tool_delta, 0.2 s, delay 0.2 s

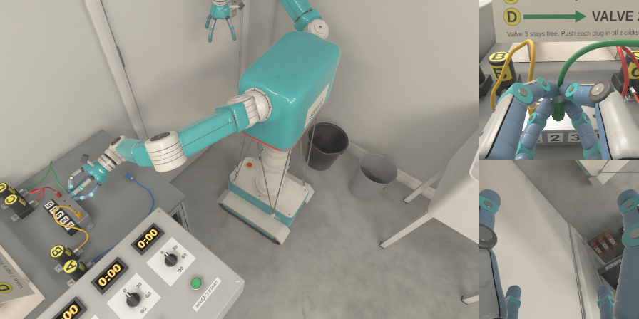R -55 708 1172, 0 100 0, -56 0 -83, 126, tips 0 -73 123, 72 0 123, 0 72 123, -72 0 123. L -512 861 459, -64 18 -75, -62 -70 36, 11, tips 0 10 122, 9 0 122, 0 -15 122, -15 0 122. Base. Camera 982, 3 82 58, 100 -4 0

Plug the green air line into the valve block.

R500500500 L492483529498507495489t500487492i479500486m500520488r521500488 B500500500
